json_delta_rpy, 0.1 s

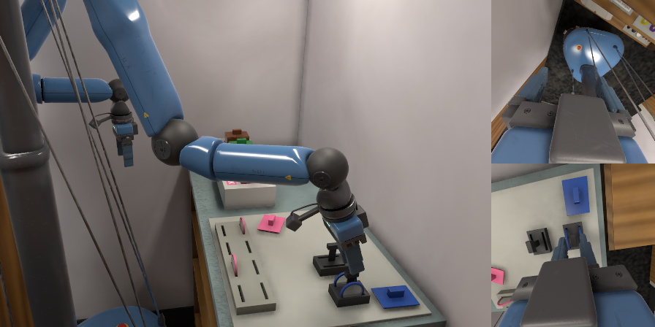R 453 -601 101, 33 -9 -94, -25 -97 0, 26. L 165 209 64, 0 0 -100, 0 -100 0, 94. Base. Camera -62 -1143 617, 41 82 -40, 90 -44 2

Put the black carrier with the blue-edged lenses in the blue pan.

{"right": {"position": {"x": -0.1, "y": -0.4, "z": 0.0}}}
